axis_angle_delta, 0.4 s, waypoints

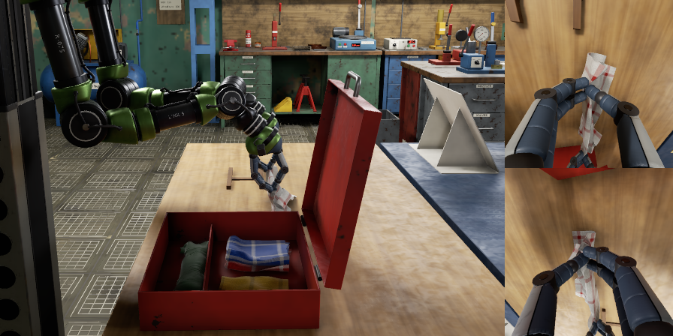R 567 -83 99, 14 0 -99, -99 0 -14, 0, tips 0 -10 145, 12 0 145, -12 2 147. L 567 117 99, 15 -1 -99, 99 0 15, 0, tips 0 4 145, 12 -9 146, -12 -10 146. Base. Camera 527 -1522 545, 0 96 -27, 100 0 0

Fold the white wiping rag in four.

right position: -2.9 -0.1 -2.8; rotation: -0.01 -1.00 0.01 4.7; thumb: 0.0 1.5 -0.7; index: 0.0 -0.7 -0.5; middle: 0.0 -1.4 -0.7
left position: -2.9 0.1 -2.8; rotation: 0.09 -1.00 0.01 4.5; thumb: 0.0 -1.5 -0.8; index: 0.0 1.2 -0.6; middle: 0.0 1.1 -0.4
base: 0.0 0.0 0.0
